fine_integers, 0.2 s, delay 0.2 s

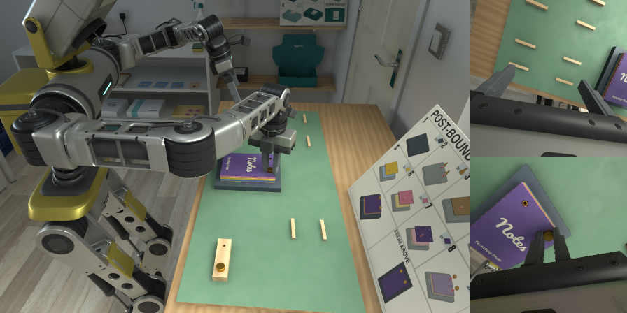R 518 -78 60, 0 0 -100, 88 -48 0, 17. L 443 214 156, 34 0 -94, -2 -100 0, 110. Base. Camera 394 -793 615, 3 81 -58, 100 -5 -2
51816,-7774,6011,27020,16023,35,1661,44311,21391,15631,-30918,312,-5476,11000,0,0,0

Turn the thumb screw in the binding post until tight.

51720,-7787,6111,31383,1507,-6,1094,44289,21392,15671,-30920,318,-5480,11000,-18,-2,0
